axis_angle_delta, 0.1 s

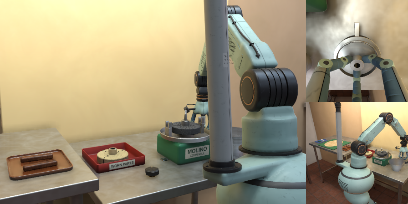R 505 -178 841, -1 0 -100, 87 -50 0, 26, tips 0 -21 145, 19 11 146, -17 10 145. Base. Camera -623 664 1232, 87 -45 -18, -46 -89 1

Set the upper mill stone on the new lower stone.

position: 0.0 0.0 1.4; gripper: 1.1; thumb: 0.0 2.5 -1.4; index: -3.1 -1.9 -2.4; middle: 2.8 -1.6 -2.1
base: 0.0 0.0 0.0
